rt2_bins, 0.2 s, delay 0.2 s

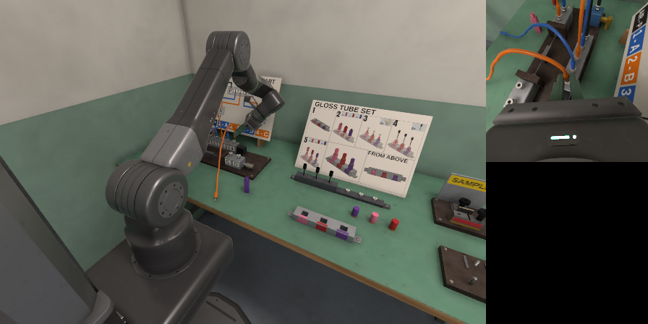R 667 161 114, -30 68 -67, 92 40 0, 10. Base. Camera -140 -344 562, 72 43 -54, 50 -87 -2

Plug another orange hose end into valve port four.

0 127 130 126 134 129 128 255 128 128 128
